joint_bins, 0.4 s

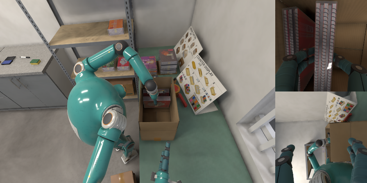R joints -56 37 74 108 -14 82 -77, 113 -506 341, 80 60 0, 0 0 -100, 126, tips 0 -75 146, 12 74 146, -12 74 147. L joints 135 6 -104 87 -72 63 -30, 367 -159 147, 30 8 -95, -62 -74 -26, 32, tips 0 30 144, 12 -19 146, -12 -19 146. Torso joints 476. Base. Camera -61 -611 1015, 32 54 -78, 80 -60 -9

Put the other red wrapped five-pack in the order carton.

128 128 128 128 128 128 128 254 128 128 128 128 128 128 128 128 128 137 119 125 122 129 142 129 94 128 133 129 128 118 128 128 118 128 128 128 128 128
